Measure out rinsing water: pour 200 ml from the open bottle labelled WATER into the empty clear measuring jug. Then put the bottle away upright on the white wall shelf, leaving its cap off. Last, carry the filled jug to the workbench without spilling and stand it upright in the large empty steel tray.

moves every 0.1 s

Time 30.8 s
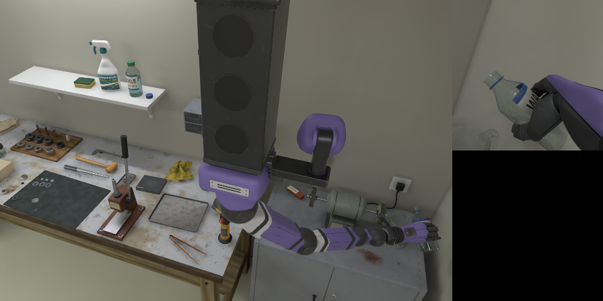C537 R705777483576553537564430469056t517510623i521582623m504580623r487581619l472592603e571755449

R489481480518498502500
R482478472518496502500
R475476467517494502500
R471475466517493503500
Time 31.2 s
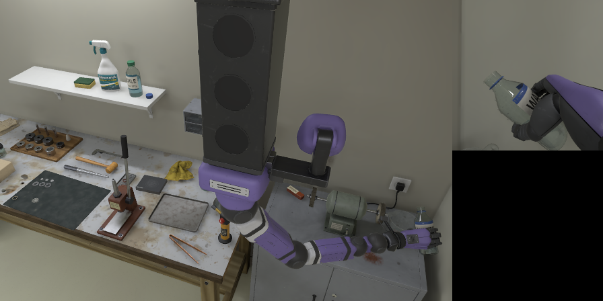C537 R698768472572543555569443455056t517510623i521582623m504580623r487581619l472592603e561764440

R467474465517493503500
R466474466516492503500
R465475467516491504500
R465475468516491504500
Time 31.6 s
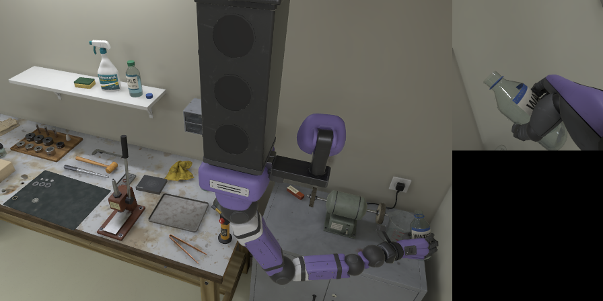C537 R685758460564533570576457451056t517510623i521582623m504580623r487581619l472592603e549771430

R464475469515492504500
R464475469515492505500
R464475469514491506500
R464475469514490506500
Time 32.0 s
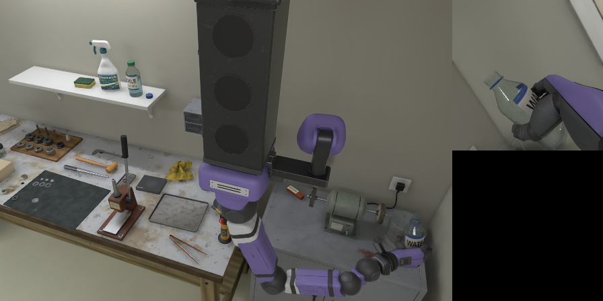C537 R666746445551518584585476454056t517510623i521582623m504580623r487581619l472592603e542773422

R464475470513491506500
R464475470513491506500
R465476472512491506500
R467478473510491505500
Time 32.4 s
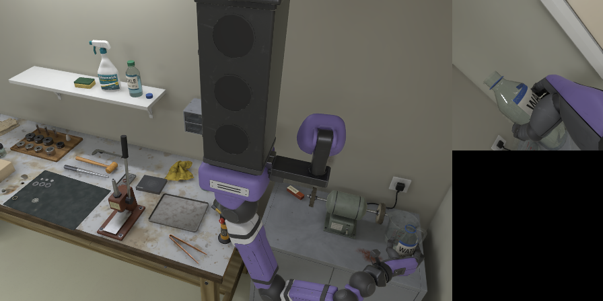C537 R650736432539506592592493462056t517510623i521582623m504580623r487581619l472592603e541772413

R475483480508493504500
R485488487505495502500
R493494495502497501500
hold
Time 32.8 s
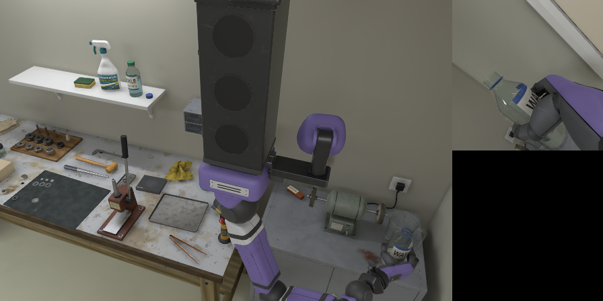C537 R642731426532500595595500468056t517510623i521582623m504580623r487582619l472592603e541771407

hold
R501499500
hold
hold
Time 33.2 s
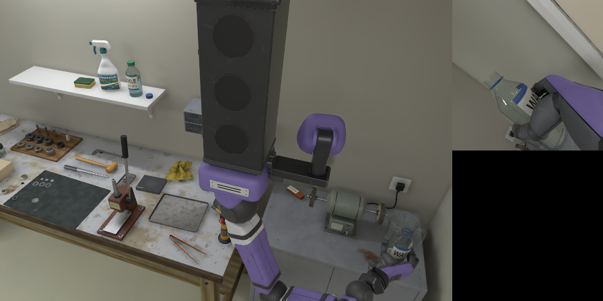C537 R642730426532500595595500468056t517510623i521582623m504580623r487582619l472592603e541771407

B499500500
B497500500
B494500500
B490500500
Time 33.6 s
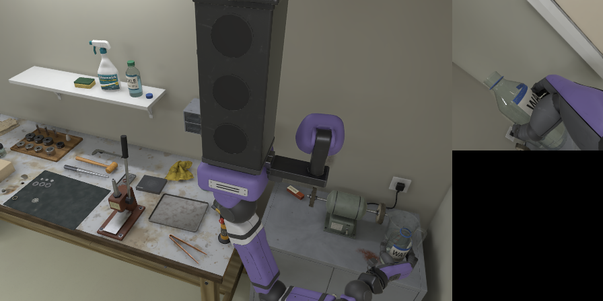C537 R641730427531500595595500469056t517510623i521582623m504580623r487582619l472592603e540771407

B486500500
B483500500
Rt502529493i500486499l500499500 B479500500
B476500500
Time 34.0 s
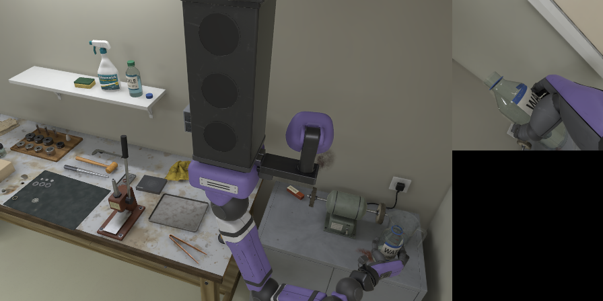C537 R634730429531500595595500469056t517510623i521582623m504580623r487582619l472592603e533771410

B472500500
Rl500504499 B469500500
B466500500
B463500500
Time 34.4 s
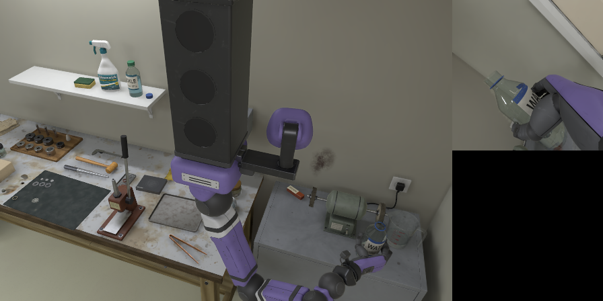C537 R621730434531500595595500469056t518510623i521582623m504580623r487581619l472594602e521771414

B459500500
B456500500
B453500500
B451500500
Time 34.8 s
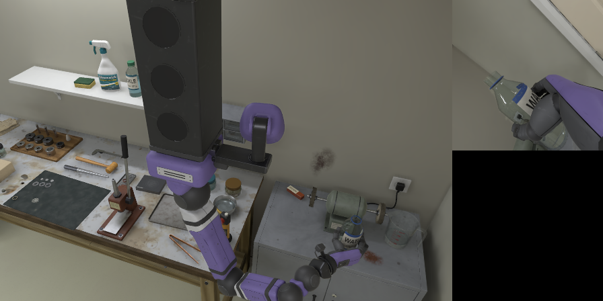C537 R603730440531500595595500469056t518510623i521582623m504580623r487581619l472595602e503771420

B448500500
Rt500528493l500499500 B445500500
B443500500
B441500500
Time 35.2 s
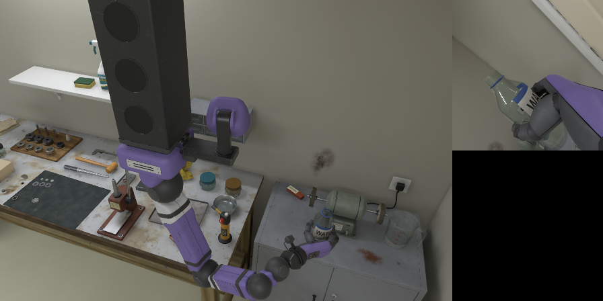C537 R584730447531500595595500469056t518510623i521582623m504580623r487581619l472595602e481771428

Rt500528494i500485499m500489498l500504498 B438500500
B436500500
Rl500505498 B434501501
B432501501
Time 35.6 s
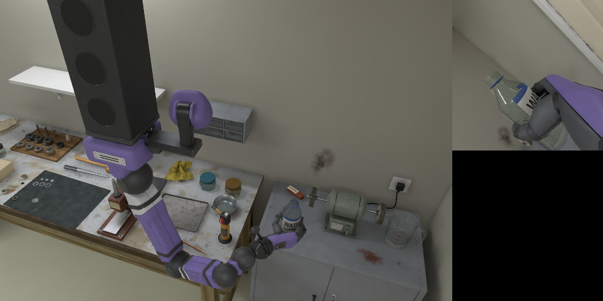C537 R555730457531500595595500469056t518510623i521582623m504580623r487581619l472598600e455771438

B431500500
B430500500
B428500500
B427500500
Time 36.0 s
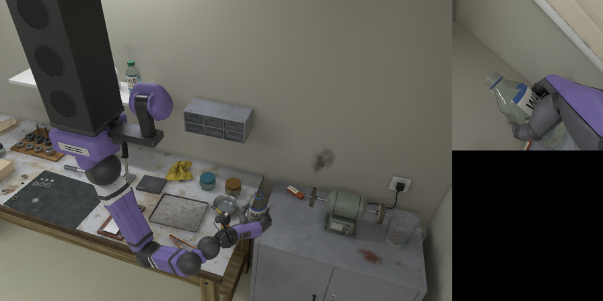C537 R526730468531500595595500469056t517510623i521582623m504580623r487581619l472600599e426771448

B426500500
B425500500
B424500500
B424500500
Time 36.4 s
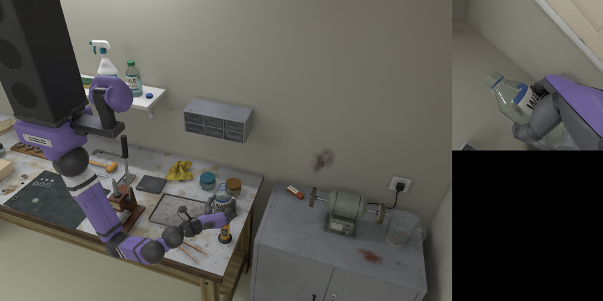C537 R495730479531500595595500469056t517510622i521582623m504580623r487581619l472600599e395771459

B424500500
B424501500
B424501500
B424500500
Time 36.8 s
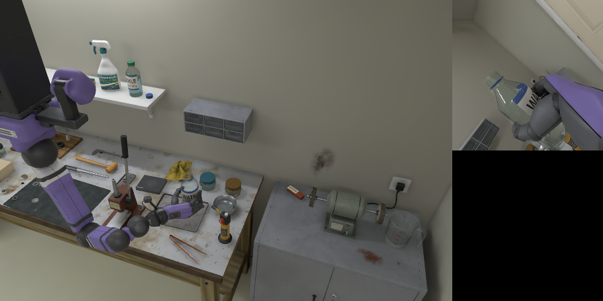C537 R464730490531500595595500469056t517510622i521582623m504580623r487581619l472600599e363771470

B424500500
B425500500
B426500500
B427500500
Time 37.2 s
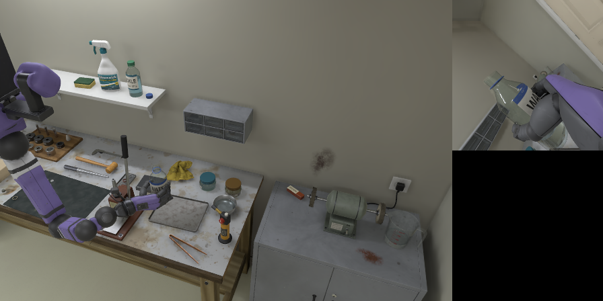C537 R433730501531500595595500469056t517510622i521582623m504580623r487581619l472600599e332771481

B428500500
B429500500
B431500501
B433500501
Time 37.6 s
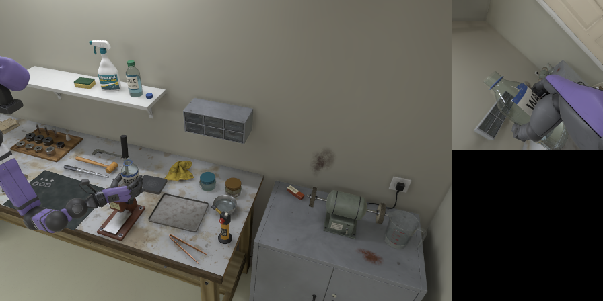C537 R403730511531500595595500469056t517510622i521582623m504580623r487581619l472600599e303771491

B434501500
B436501500
B438500500
B440500500
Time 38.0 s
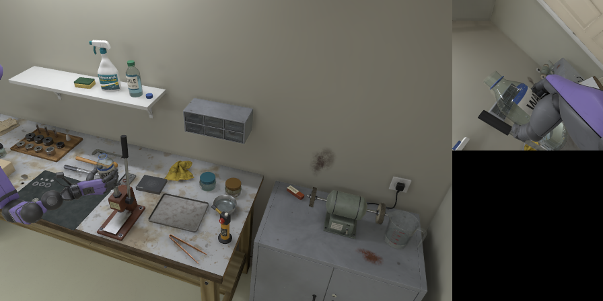C537 R377730521531500595595500469056t517510622i521581623m504580623r487581619l472600599e277771501

B442500500
B445500500
B448500500
B451500500
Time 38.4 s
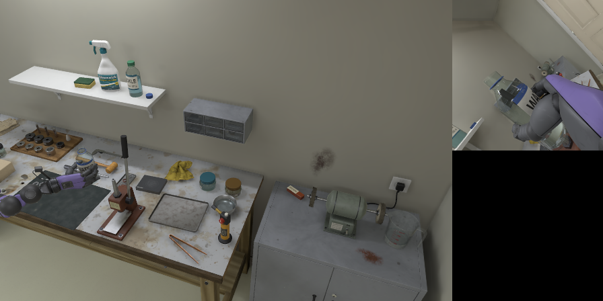C537 R354730529531500595595500469056t517510622i521581623m504580623r487581619l472600599e254771509

B453500500
B456500500
B459501500
B462501500
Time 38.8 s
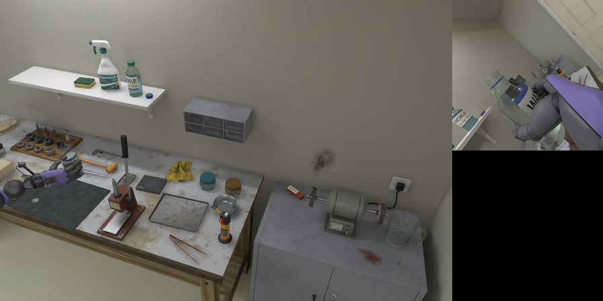C537 R335730535531500595595500469056t517510622i521581623m504580623r487581619l472600599e235771515

B465500500
B469499500
B473500500
B476501500
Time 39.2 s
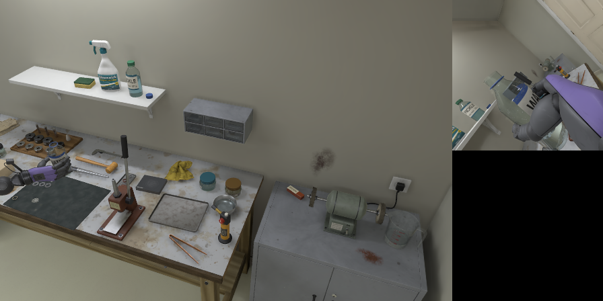C537 R322730540531500595595500469056t517510622i521581623m504580623r487581619l472600599e222771520

B479500500
B482500500
B486500500
B490500500
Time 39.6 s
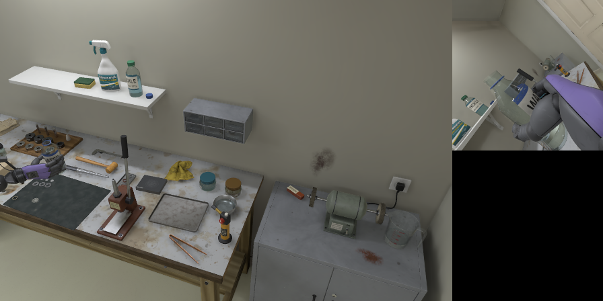C537 R315730543531500595595500469056t517510622i521581623m504580623r487581619l472600599e215771523

B494500500
hold
hold
hold
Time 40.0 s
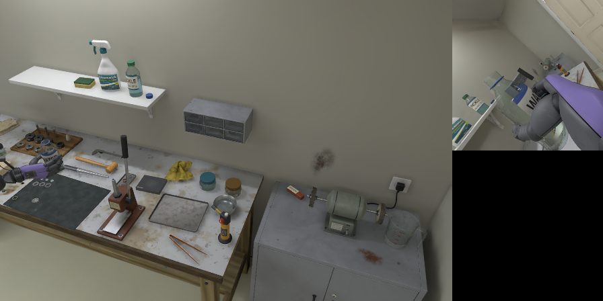C537 R313730543531500595595500469056t517510622i521581623m504580623r487581619l472600599e213771523

hold
hold
hold
hold
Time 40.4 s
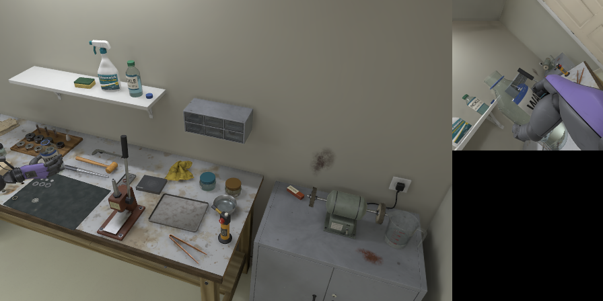C537 R313730543531500595595500469056t517510622i521581623m504580623r487581619l472600599e213771523

hold
hold
hold
hold
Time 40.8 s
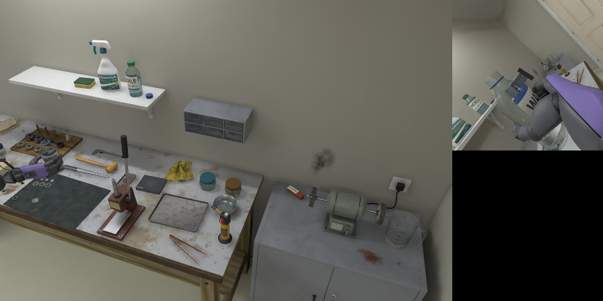C537 R313730543531500595595500469056t517510622i521581623m504580623r487581619l472600599e213771523

hold
hold
hold
hold
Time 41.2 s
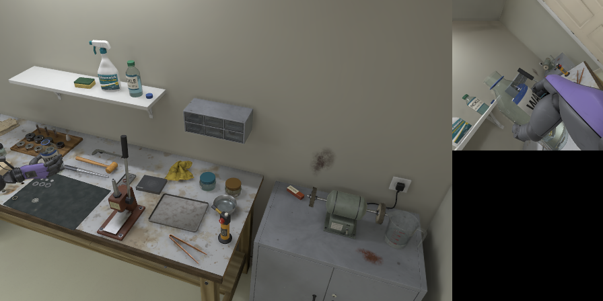C537 R313730543531500595595500469056t517510622i521581623m504580623r487581619l472600599e213771523

hold
hold
R500500506
R499500514
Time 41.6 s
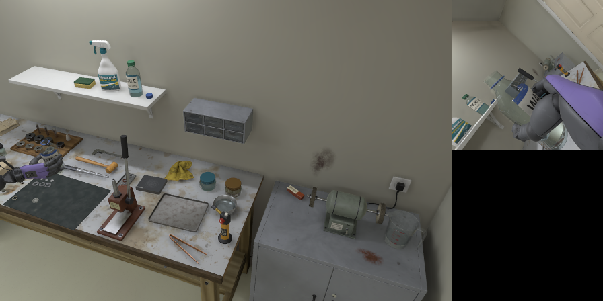C537 R313730544531500595595500469056t517510622i521581623m504580623r487581619l472600599e213771524

R498499526500499500500
R497498536499498500500
R496496546499498500500
R494494551499498500500
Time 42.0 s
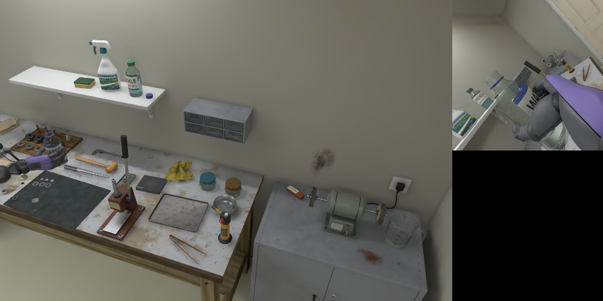C537 R312730559529501596596499471056t517510622i521581623m504580623r487581619l472600599e211773530

R491491554499497500500
R489488552499497500500
R487487551499496500500
R486485551499496500500
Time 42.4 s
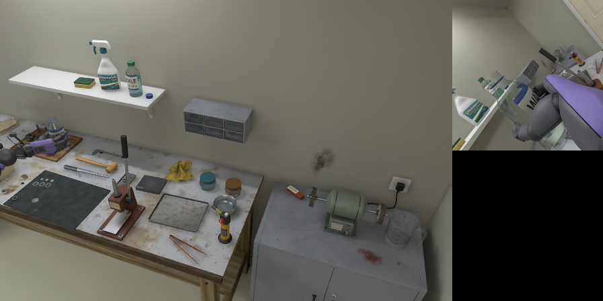C537 R307725582524503597597499476056t517510622i521581623m504580623r487581619l472600599e211774538

R485483550499496499500
R484482549499496499500
R483481548499496500500t502529494i499486499m501490498r500497500l500499501
R482480548499495500500
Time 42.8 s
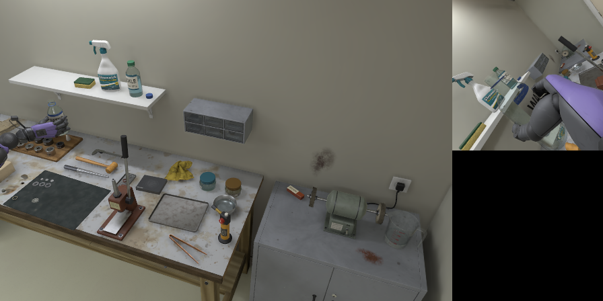C537 R300718604519504598598498481056t517510622i521581623m504580623r487581619l472600599e214774545

R482479547499495500500
R482479547499495500500
R481479547499496499500
R480479547499496499500
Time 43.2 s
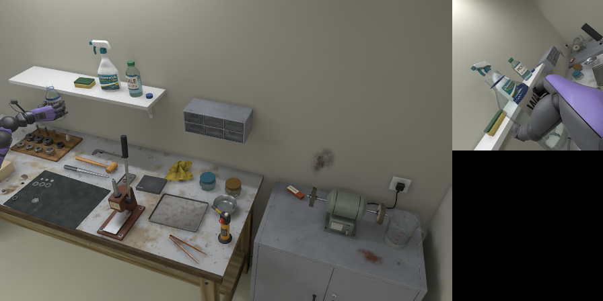C537 R292709624512506599599498488056t518510622i520581623m504580623r487581619l472599600e220771553

R480479547499495500500
R481478547499495500500
R481479547499495499500
R481480547499496499500
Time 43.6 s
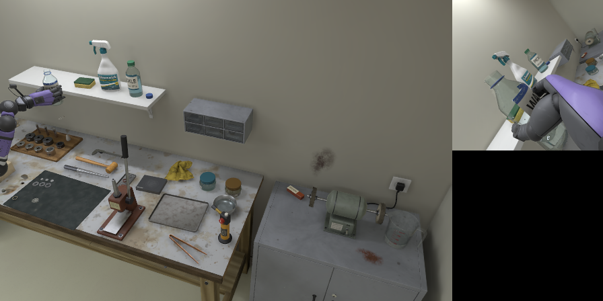C537 R283699645505507600600497495056t518510622i520581623m504580623r487581619l472599600e227765566

R481481547499496500500
R481482548499496500500
R481483549498496499500
R481486550498496499500
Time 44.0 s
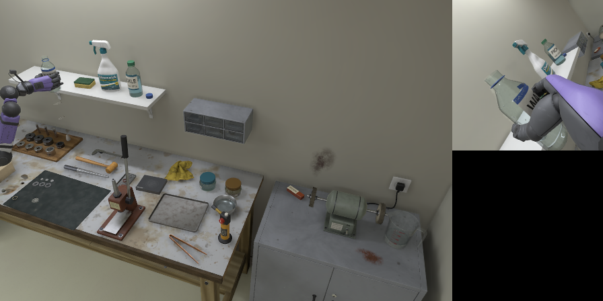C537 R274692666499509600600496501056t518510622i520581623m504580623r487581619l472599600e225761582

R483490549499496499500
R485495546500497500500t500529494r500497500l500499501
R488501543500498500500
R490507540
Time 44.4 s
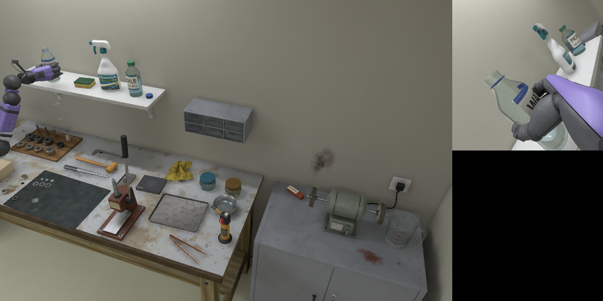C537 R267689685494510599600496507056t518510622i520581623m504580623r487580620l472598600e217757595

R494511531500500500500
R497513522
R500511512
R499508505
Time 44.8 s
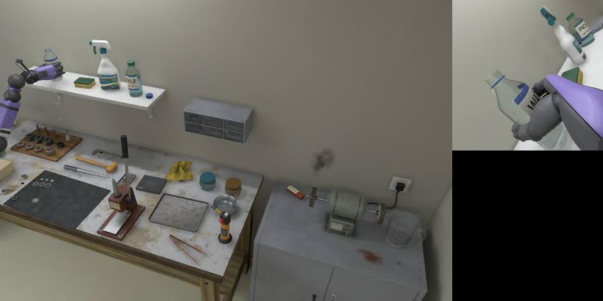C537 R265694698493511599600496507056t517510622i520581623m504580623r487580620l472598601e212757599

R500504500
R500502500
hold
hold
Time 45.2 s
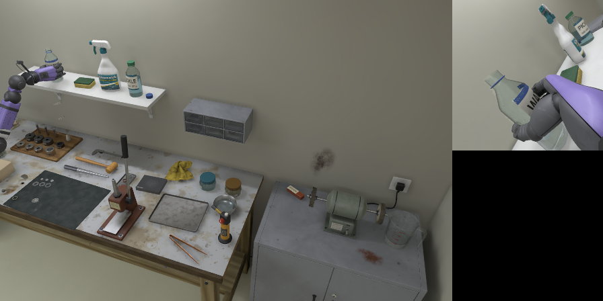C537 R265696698494511599600496507056t517510622i520581623m504580623r487581620l472598601e211758599

hold
R500501500
R500503500
R500505500
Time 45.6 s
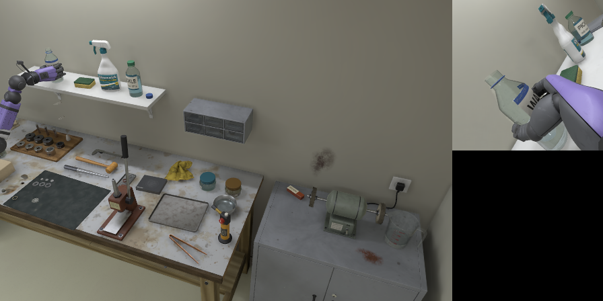C537 R265696698494511599600496507056t517510622i520581623m504580623r487580620l472598601e211758599

R500505500
R500505500
R501505500
R500500500
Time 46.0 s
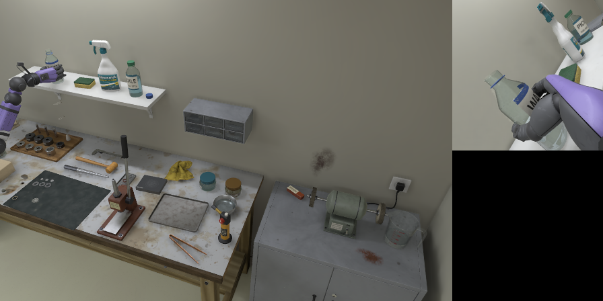C537 R265698698494510599600495507056t518510622i520581623m504580623r487580620l472598601e210759597

Rt498529494l500499501
hold
hold
hold
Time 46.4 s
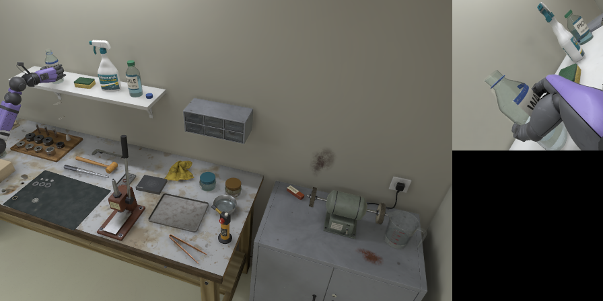C537 R265698698494511599600496507056t517510622i520581623m504580623r487580620l472597601e210759598

hold
hold
Rt498523496i500489500m501492499l500499500
Rt500513501i500505499m501500499r500500499
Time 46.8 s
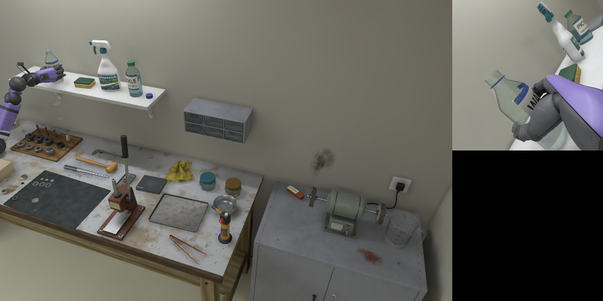C537 R265698698494511599600496507056t517510622i520581623m504580623r487580620l472596601e210759598

Rt501487502i501528491m500518497r500509499l500505497
Rt500463492i501543482m500536491r500529494l499514491
Rt498454482i501538480m499543484r499542485l498521485
Rt499466481i500521486r501539483l497521481
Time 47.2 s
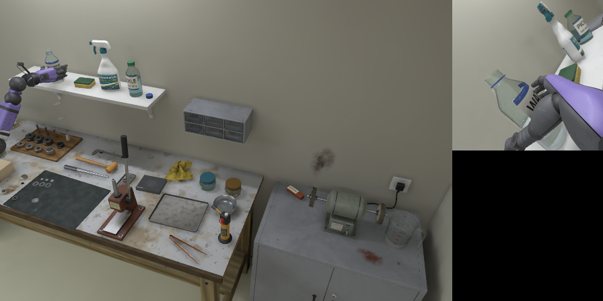C537 R265698698493511599600496507093t517478618i521621608m505613615r487608614l471609593e210759598

Rt497486488i500508493l497515484
Rt499496496i500505496m500509494r501510493
Rt499499498i500503497r500504496l499503495
R501499497t500499498
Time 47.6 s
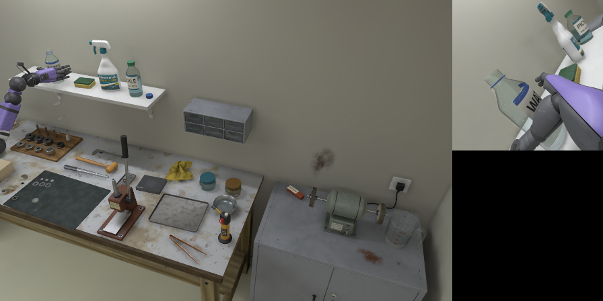C537 R265698698494511599600496507093t515463606i521630600m504631604r488631601l468624577e210759598

R501497493502499500500
R502494485504499501500
R502492474505500502500
R503493465505500503500
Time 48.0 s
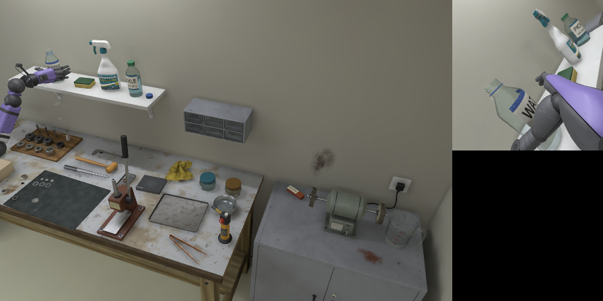C537 R265695691493506600600497507093t515463605i521630599m504632603r488632599l468624576e212761594

R505498457505500503500
R508504453504500502500
R508512452502500501500
R509517452501501500500
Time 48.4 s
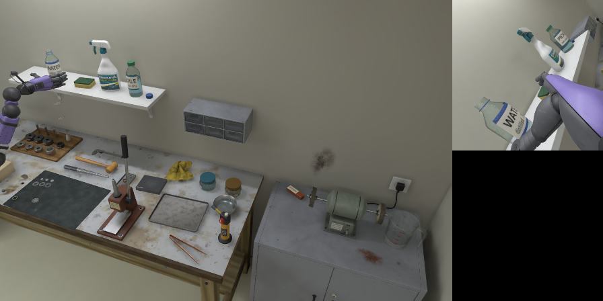C537 R268696671493500600600499507093t515463605i521630599m504632603r488632599l468624576e215766580

R509521452500501500500
R509522453500501500500
R509522453500502500500
R508522453500502500500
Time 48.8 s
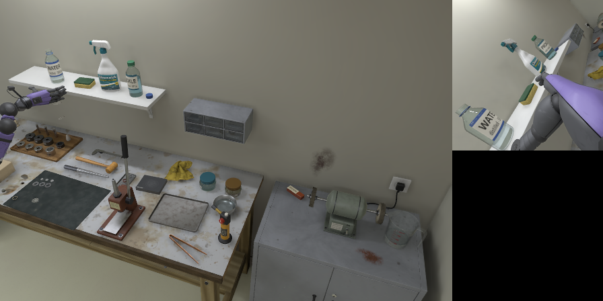C537 R272704653496500600600499504093t515463605i521630599m504632603r488632599l468624576e213772564

R508521453500502500500
R508521453500503500500
R508521453500503500500
R508522453500503500500
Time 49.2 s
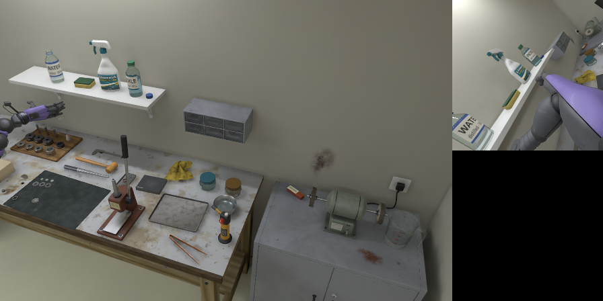C537 R276715630500500600600500500093t515463605i521630599m504632603r488632599l468624576e205776552

R508521453500504500500
R507521453500504500500
R507521453500505500500
R507521452500505500500
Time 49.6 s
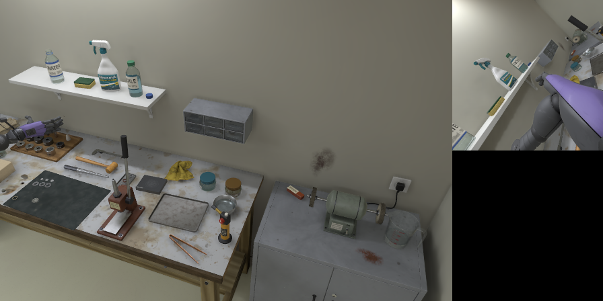C537 R279724609507499600600500493093t515463605i521630599m504632603r488632599l468624576e195778546

R506520452500506500500
R506519452500506500500
R505519453499507500500
R505519452499508500500
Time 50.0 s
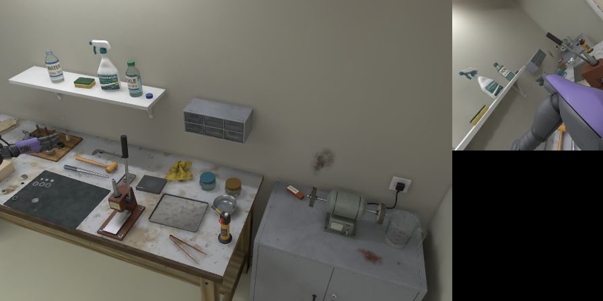C537 R282733587516500599599499484093t515463605i521630599m504632603r488632599l468624576e187779545

R503519452500509500500
R503516454500509500500
R502513460500508501500
R502510468500507500500
